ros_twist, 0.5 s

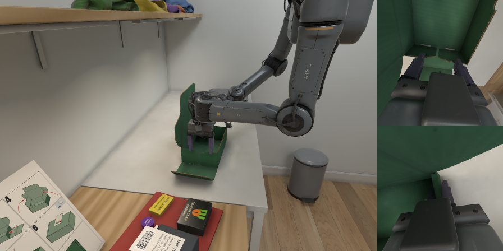R 431 -126 28, 49 -2 -87, 0 -100 3, 15. L 369 114 87, 0 0 -100, -100 -2 0, 76. Base. Camera 135 913 582, 30 -85 -42, -95 -32 -3

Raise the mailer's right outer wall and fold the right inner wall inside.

right_twist: {linear: {x: 0.002, y: -0.002, z: 0.001}, angular: {x: 0.04, y: 0.01, z: 0.07}}
right_gripper: {position: 0.005}
left_twist: {linear: {x: 0.000, y: 0.008, z: 0.032}, angular: {x: 0.01, y: -0.08, z: 0.01}}
left_gripper: {position: 0.054}
cmd_vel: {linear: {x: 0.000, y: 0.000}, angular: {z: 0.000}}
